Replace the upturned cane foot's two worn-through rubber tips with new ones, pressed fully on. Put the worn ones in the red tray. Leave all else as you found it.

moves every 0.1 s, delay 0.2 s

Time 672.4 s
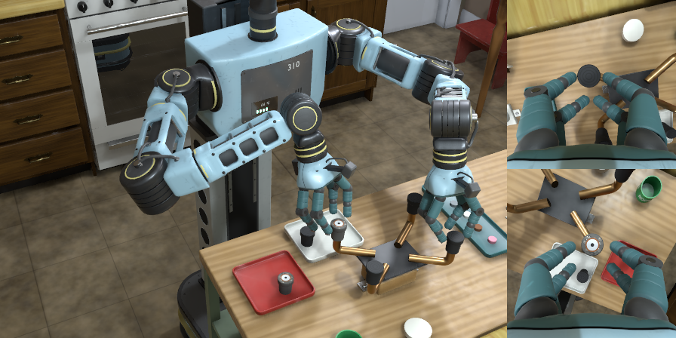C538 R530710472528593475434500425042t519473631i519531632m481530631r481469631e445687474 L585710463509595471403502478039t519525631i519470632m481486628r481514628e596681551

R500502501t500505500i500488500m500494500r500511500 L497483503500501500500i500494500r500517501
Rt500499499i500499499m500494499r500506499 L493484505500502500500m500491500r500508500
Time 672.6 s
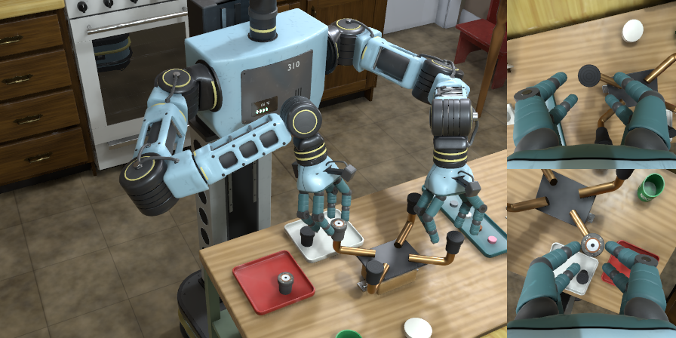C538 R530711472528593475434500425030t519479631i519525632m481523631r481476632e445688474 L585709463509595471403502478071t519542632i519455631m481465631r481535631e596681551

Rt500510497i500486495m500489496r500511496 L489488506499503500500r500504500
Rt500525489i500465482m500469483r500529483 L486492507499504500500
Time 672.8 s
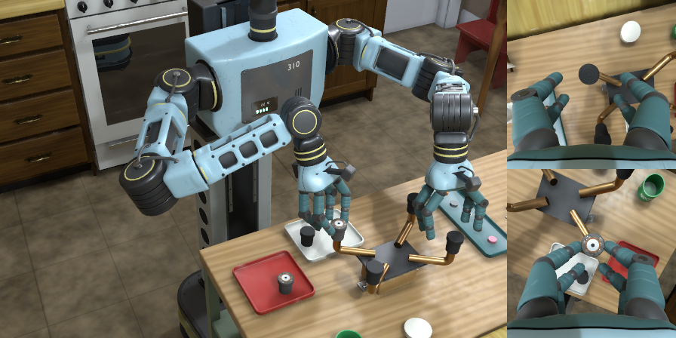C538 R530711472528593475434500425027t519480632i519524633m481518632r481483632e444688474 L585706464508595471402502478079t519547631i519452631m481456631r481544631e595679551

Rt500536480i500451466m500457467r500542468 L483495509499506500500
Rt500539475i500447457m500460464r500539464 L479498511499508501500
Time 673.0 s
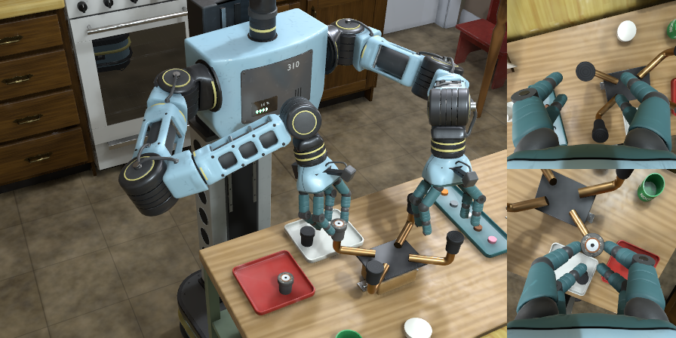C538 R530711472528593475434500425026t519480631i519523632m481513630r481487630e444688474 L583704464508595470402502480079t519548631i519452631m481453631r481546631e595679551

R500497500t500536477i500448460m500466470r500534470 L474501513499510501500
R500493500t500535479i500449462m500467472r500533472 L470504515499511501500
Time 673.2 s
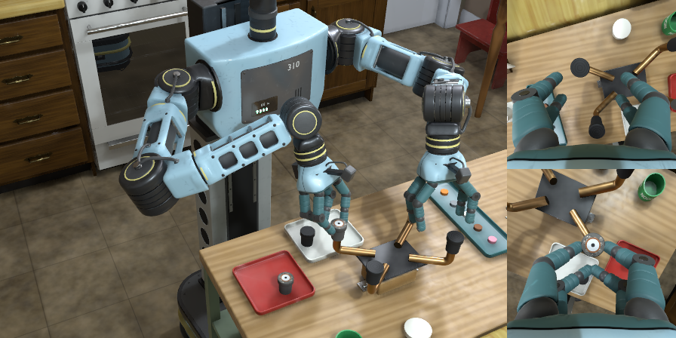C538 R530711472528593475434500425024t519482631i519522631m481505626r481495626e444688474 L580703466507595470401502483079t519548631i519452631m481453631r481547631e596679551

R500488500t500534480i500450463m500468473r500532473 L467505516499511501500
R500484501i500450464r500532474 L465505517499512501500e504505503
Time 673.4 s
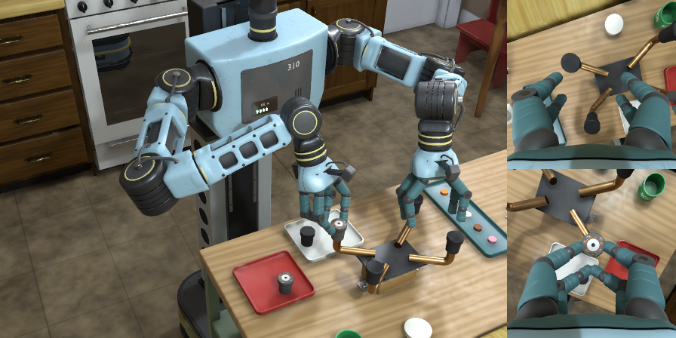C538 R530711472528593475434500425024t519483630i519522631m481504626r481495626e444688474 L576704468505595469401501488079t519548631i519452631m481453631r481547631e597680552

R499477501m500469474r500531474 L464505518499512501500
R498471501 L463505519499513501500
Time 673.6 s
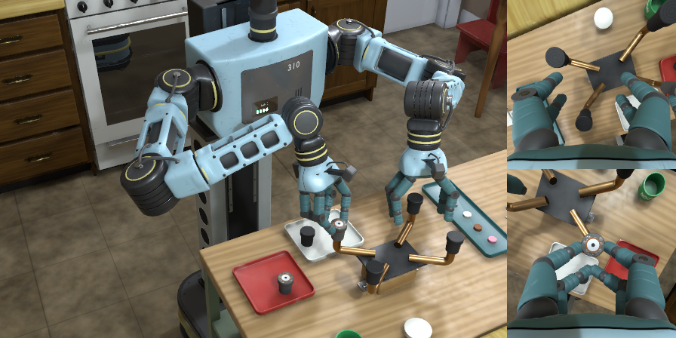C538 R530711472527593476434500425024t518482630i519522631m481504626r481495626e445688474 L571705470503595468400501495079t519548631i519452631m481453631r481547631e598682553

R493472500499501499500t500533481i500451465m500469475r500531475 L463505519499513501500
R485482498499502500500e487485500 L464505518499513501500
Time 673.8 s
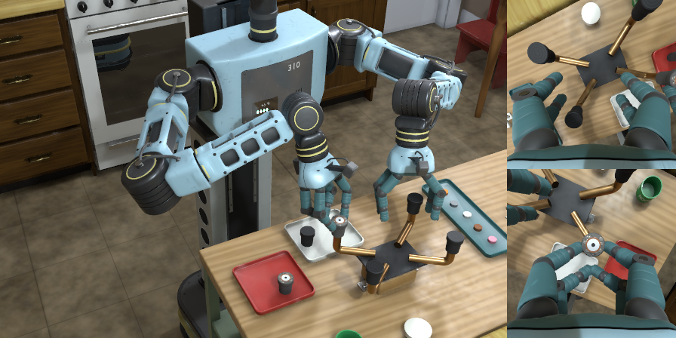C538 R530707472528593476434500425024t518483630i519522631m481504626r481495626e445687473 L565705473500594467400501501079t519548631i519452631m481453631r481547631e598682553

R474494495500505500500e472488502 L464506518499512501500
R461504492500507500500 L463506518499512501500
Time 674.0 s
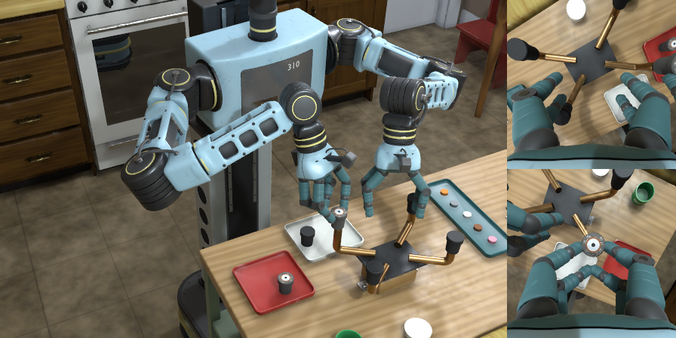C538 R529703472528593475433500426024t519483630i519522631m481504626r481495626e446685473 L559706476498594466400501509079t519548631i519452631m481453631r481547631e599683554

R451512491500509500500 L464506518499513500500
R444519490500511500500 L466505517499513500500
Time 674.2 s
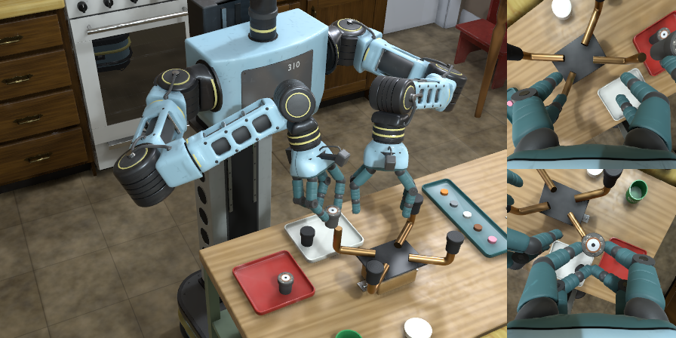C538 R525702471527593474431500427024t518483630i519522631m481504626r481495626e442682474 L554707478495594466401500515079t519548631i519452631m481453631r481547631e599685554

R445529490500512501500 L468506516499513501500
R450539490500513501500 L470507515499514501500
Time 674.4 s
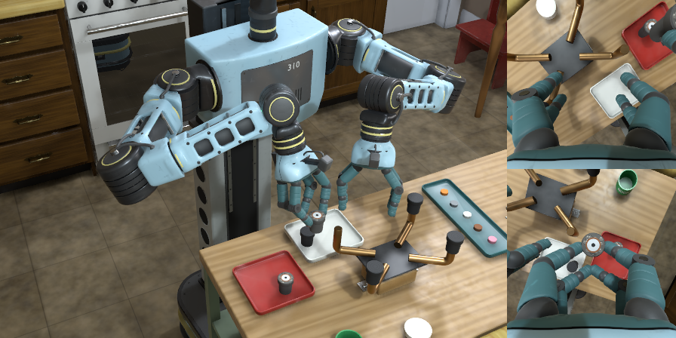C538 R517704469526593473428500431024t518483630i519522631m481504626r481495626e435682475 L548708481493594466402501522079t519548631i519452631m481453631r481547631e598686553

R460547493500512501500 L472509514499513501500
R471551495500512501500 L474513514499512501500
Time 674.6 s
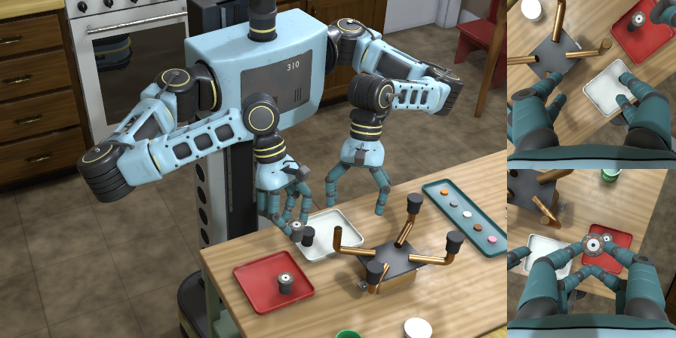C538 R508709467525593471423500436024t518483630i519522631m481504626r481495626e425684478 L542709483490593466404500529079t519548631i519452631m481453631r481547631e598687553

R481548498500509501500 L475516513499511501500
R489540499500507500500 L475519513499511501500
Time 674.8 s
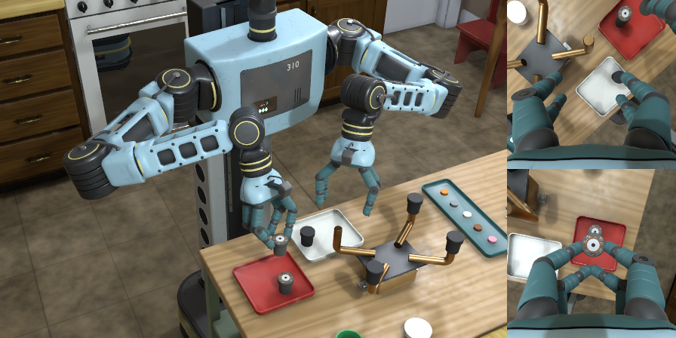C538 R501717465522593470419500441024t518483630i519522631m481504626r481495626e417685482 L538711485487593466407500536079t519548631i519452631m481453631r481547631e597688552

R494527501500505500500 L477520512499510501500
R497515501 L478523512500510501500
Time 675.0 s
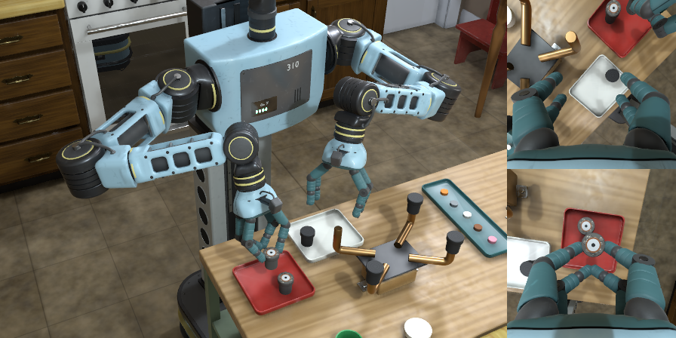C538 R498725465520593469416500446024t518483630i519522631m481504626r481495626e413687485 L534713487485593466409500542079t519548631i519452631m481453631r481547631e596690552

L481522511499509500500
L485521509499508500500
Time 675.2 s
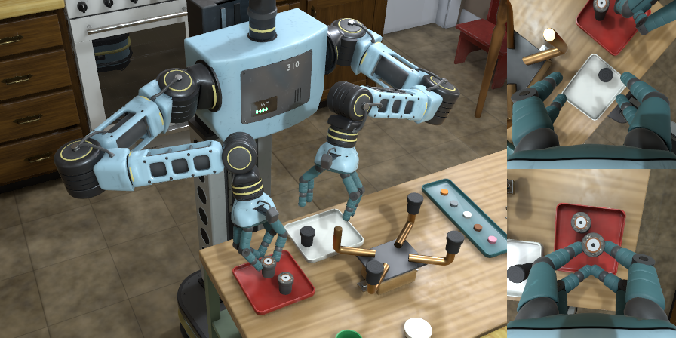C538 R497729465520593468415500448024t518483630i519522631m481504626r481495626e411688486 L530717489483593467412500547079t519548631i519452631m481453631r481547631e596692552

L489518507499507500500
L491516506500506501500
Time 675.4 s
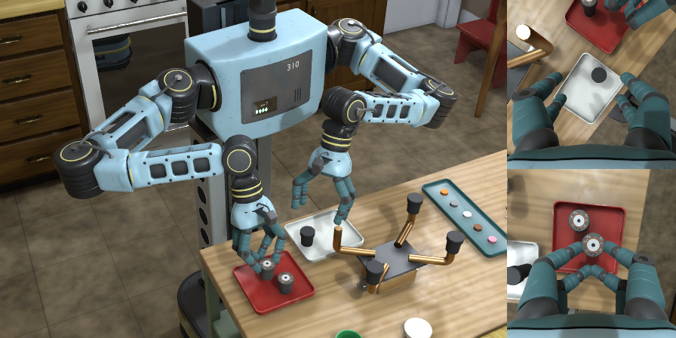C538 R497730465519593468414500449024t518483630i519522631m481504626r481495626e411688487 L527721491481593467414500551079t519548631i519452631m481453631r481547631e595694552

L494512504500504501500
hold
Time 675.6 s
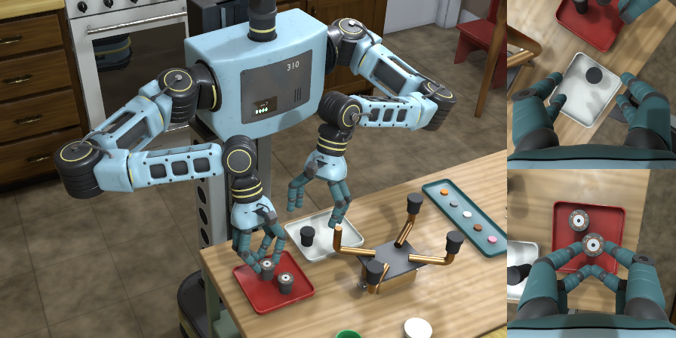C538 R497730465519593468414500449024t518483630i519522631m481504626r481495626e411688487 L525724492480592468416501555079t519548631i519452631m481453631r481547631e595696552

hold
L500500502
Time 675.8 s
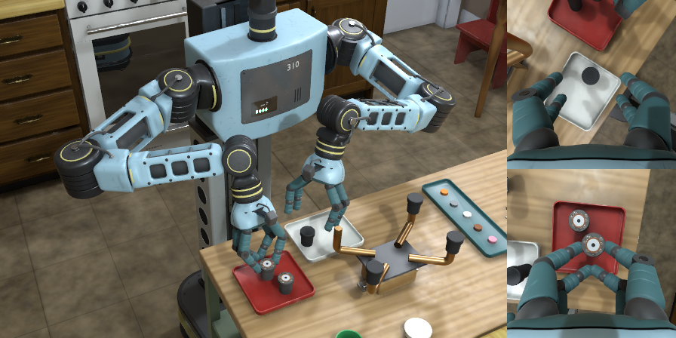C538 R497730465519593468414500449024t518483630i519522631m481504626r481495626e411688487 L524726492478592468418500557079t519548631i519452631m481453631r481547631e595698553

hold
hold
hold
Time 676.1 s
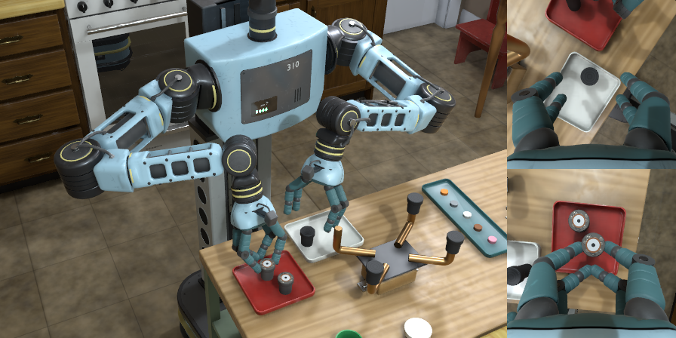C538 R497730465519593468414500449024t518483630i519522631m481504626r481495626e411688486 L523726492478592468418500557079t519548631i519452631m481453631r481547631e595698553

hold
hold
Rt501532482i499451465
R501498503
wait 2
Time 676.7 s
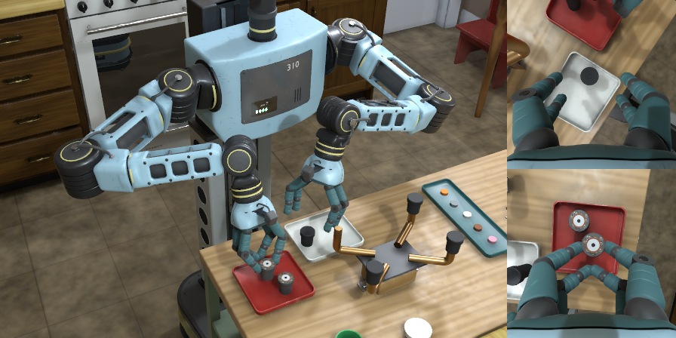C538 R497730465519593468414500449024t518483630i519522631m481504626r481495626e411688487 L523726492478592468418500557079t519548631i519452631m481453631r481547631e595698553

hold
hold
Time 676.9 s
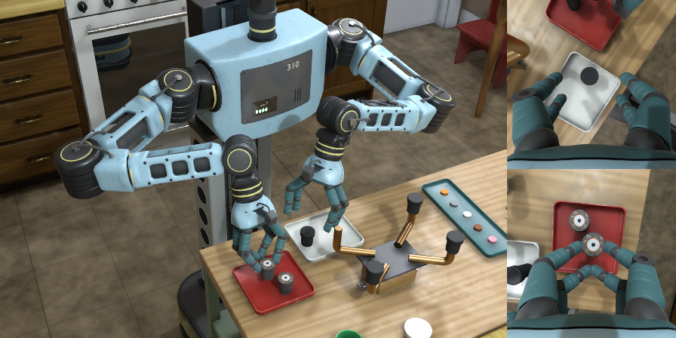C538 R497730465519593468414500449024t519483630i519522631m481504626r481495626e411688486 L523726492478592468418500557079t519548631i519452631m481453631r481547631e595698553

R501505502500500501500 L501508501t499488500i500512500m500511500r500489500
R501511503500500503500 L501515500e502504503
R501514503 L502520500t500488500i500512500m500511500r500489500
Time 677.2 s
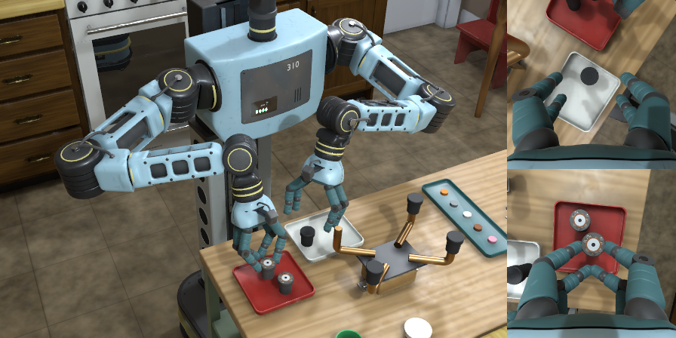C538 R497730465519593468414500449024t520483630i519522631m481504626r481495626e411688486 L523726492478592468418500557079t519548631i519452631m481453631r481547631e595698553

R501513503 L502519500t500488500i500512500m500511500r500489500
R500509502 L501515501t500488500i500512500m500512500r500488500
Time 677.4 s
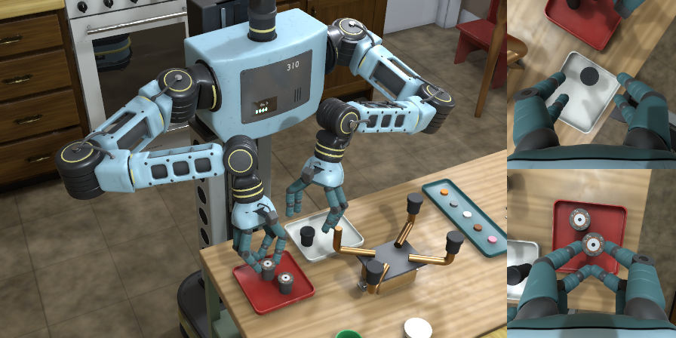C538 R497731465518593468414499449024t520483630i519522631m481504626r481495626e411689486 L523728492478592468418500557064t518540631i519459631m481459631r481541632e595699553

L500511502t500488500i500512500m500512500r500488500
Lt500488500i500512500m500513500r500487500
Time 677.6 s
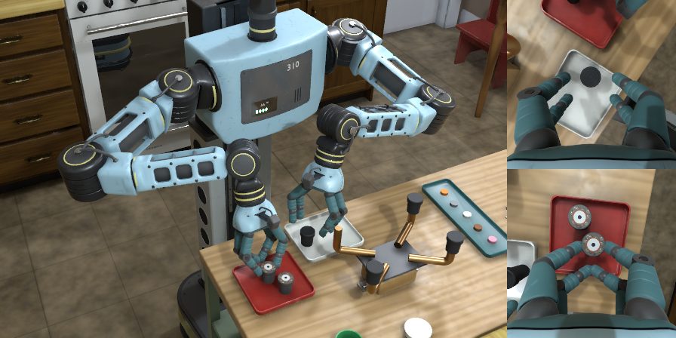C538 R497734465517593468414498449024t520483630i519522631m481504626r481495626e412690486 L524731492478592468418500557053t519534631i519465631m481464631r481536631e595700554

Lt500488500i500513500m500513500r500487500
Lt500498499i500504499m500504499r500496499
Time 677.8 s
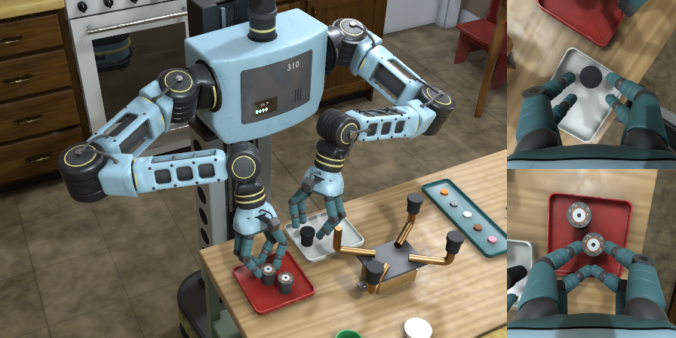C538 R497735466517593468414498449024t520483630i519522631m481504626r481495626e412690486 L524734492478592468418500557038t519526631i519472631m481471632r481528632e595701554

L501500501t500494497i500512496m500509496r500491496
Lt500489495i500520492m500515493r500485493
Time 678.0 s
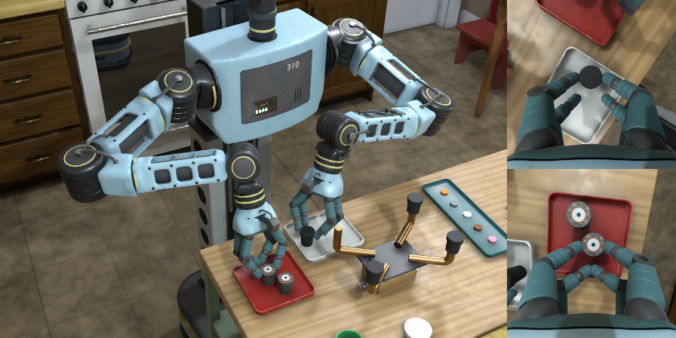C538 R497735466517593468414498449024t520483630i519522631m481504626r481495626e412690486 L524734492478592468418500557028t519521632i519476632m481478632r481522632e595701554

Lt500485495i500523491m500519492r500481492
Lt500486495m500514494r500486494
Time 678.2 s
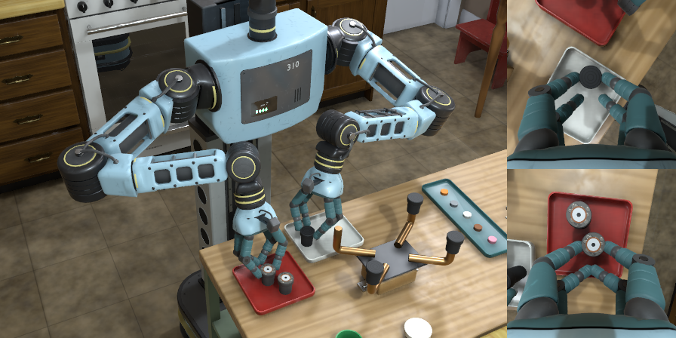C538 R497735466517593468414498449024t520483630i519522631m481504626r481495626e412690486 L524734492478592468418500557028t519521631i519477632m481481631r481519631e595701554

L500498501t500484495i500524491m500509497r500491497
L500492501t500485495
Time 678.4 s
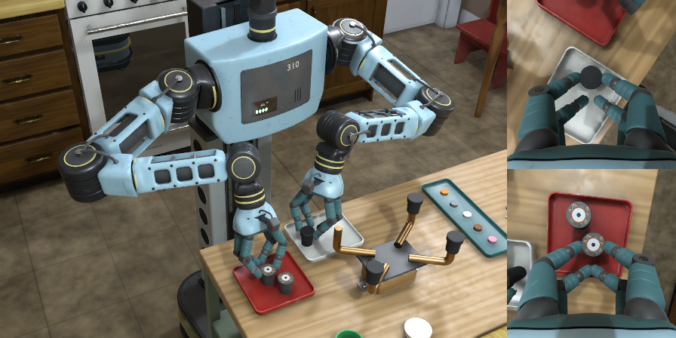C538 R497735466517593468414498449024t520483630i519522631m481504626r481495626e412690486 L524734492478592468418500557025t519520630i519479631m481492626r481508626e595701554

L501484500r500493497
L504475498500497500500
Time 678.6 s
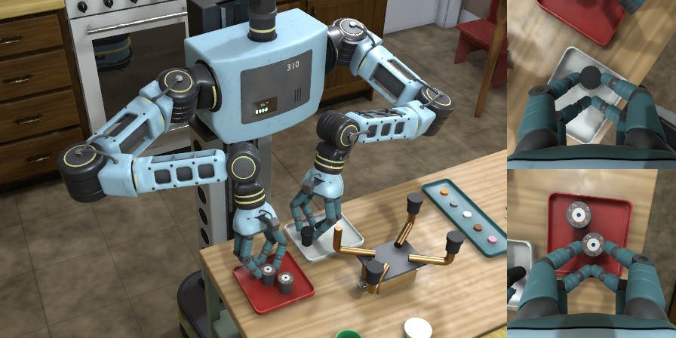C538 R497735466517593468414498449024t520483630i519522631m481504626r481495626e412690486 L524734492478592468418500557023t519518630i519479631m481494626r481506626e595701554

L506469495500492500500
L510462491500486500500
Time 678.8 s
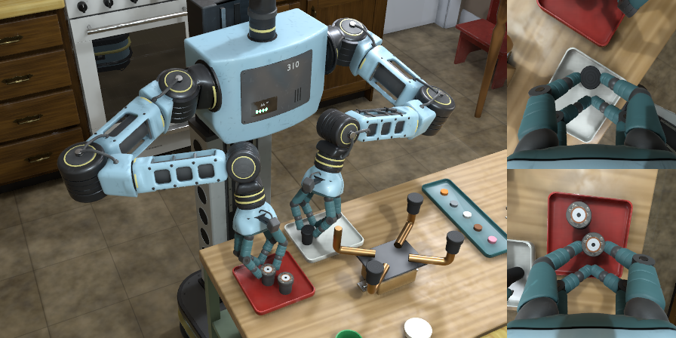C538 R497735466517593468414498449024t520483630i519522631m481504626r481495626e412690486 L524733492478592468418500557022t519518630i519479631m481494626r481506626e595700554

L513456487499481500500
L516453485499479500500
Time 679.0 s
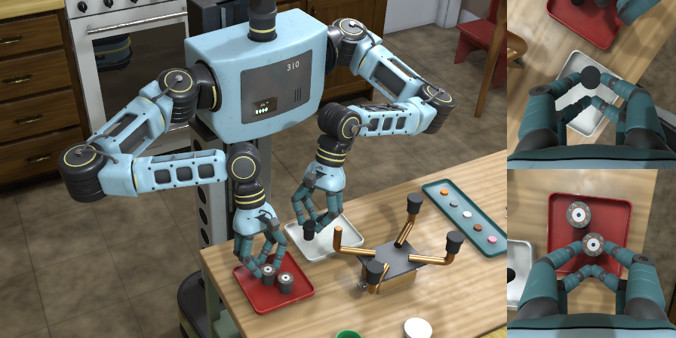C538 R497735466517593468414498449024t520483630i519522631m481504626r481495626e412690486 L525728491479592468416500554022t519518630i519480631m481494626r481506626e595698553

L517452484500478500500
L517454485500478500500e493469490
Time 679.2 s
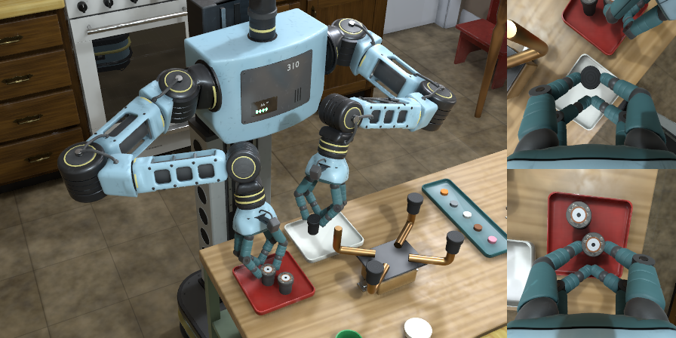C538 R497735466517593468414498449024t520483630i519522631m481504626r481495626e412690486 L527721489482592466411500546022t519518630i519480631m481494626r481506626e594695551

L516457486500480500500e491470490
L512465489500484499500
